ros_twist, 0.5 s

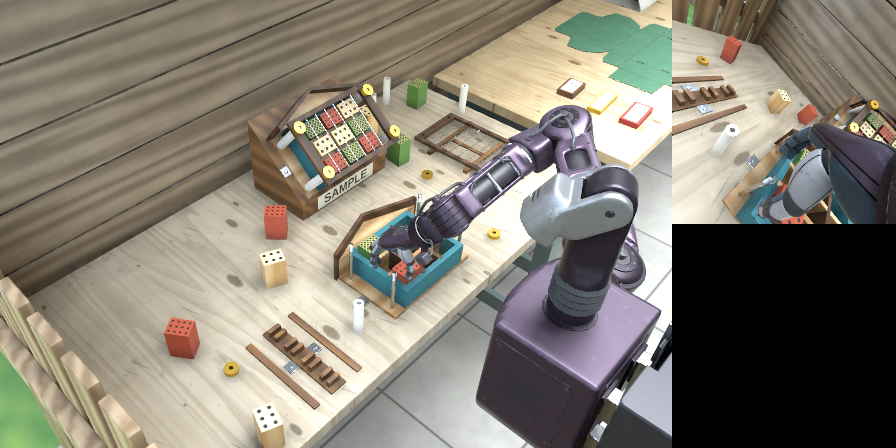R 438 -127 126, 0 0 -100, 98 21 0, 59, tips 12 3 105, 20 75 106, 5 75 105, -8 34 54, -18 33 48. Base. Camera -123 595 1076, 52 -52 -67, -71 -70 0

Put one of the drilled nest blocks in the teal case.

twist: {linear: {x: -0.028, y: 0.231, z: 0.005}, angular: {x: -0.01, y: 0.00, z: 0.60}}
gripper: {position: 0.059}
thumb: {thumb_x: 0.000, thumb_y: 0.000, thumb_z: 0.000}
index: {index_x: 0.000, index_y: 0.000, index_z: 0.000}
middle: {middle_x: 0.000, middle_y: 0.000, middle_z: 0.000}
ring: {ring_x: 0.000, ring_y: 0.000, ring_z: 0.000}
little: {little_x: 0.000, little_y: -0.001, little_z: 0.003}
cmd_vel: {linear: {x: 0.000, y: 0.000}, angular: {z: 0.000}}
